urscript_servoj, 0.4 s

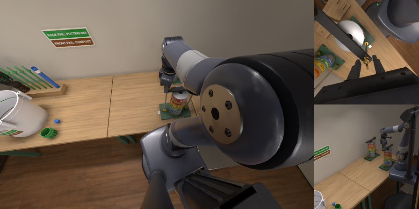R joints 14 -4 112 0 72 119, 308 -59 1106, 0 0 -100, -74 68 0, 37. Torso joints 547. Base. Head -23 61. Camera 1 128 1555, 45 -19 -87, -38 -92 0
servoj([0.2375, -0.0694, 1.9596, 0.0017, 1.2483, 2.0752])
rq_move(170)
set_torso([0.547])
set_base([0.000, 0.000, 0.0000])
set_head([-0.3940, 1.0591])

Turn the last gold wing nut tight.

servoj([0.2460, -0.0933, 1.9471, 0.0015, 1.2846, 2.0650])
set_base([0.000, 0.000, 0.0001])
